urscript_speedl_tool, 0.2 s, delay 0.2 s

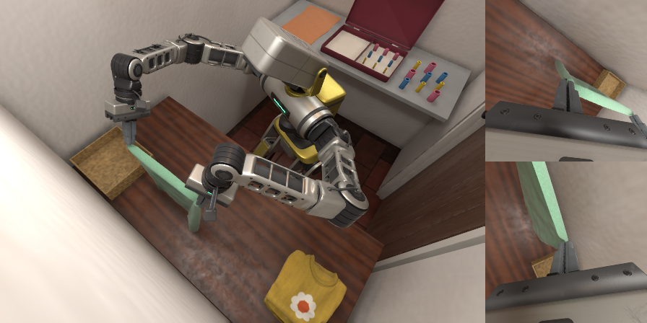R -317 627 439, -15 85 -51, -59 -49 -64, 2. L -86 625 245, -34 94 -3, -89 -31 34, 2. Base. Camera 1811, 3 86 51, 100 -3 0

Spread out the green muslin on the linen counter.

speedl(in_tool([0.000, 0.000, 0.000, 0.00, 0.00, 0.00]), a=5) # right
rq_move(255) # right
speedl(in_tool([0.000, 0.000, 0.000, 0.00, 0.00, 0.00]), a=5) # left
rq_move(255) # left
set_base([0.000, 0.000, 0.00])
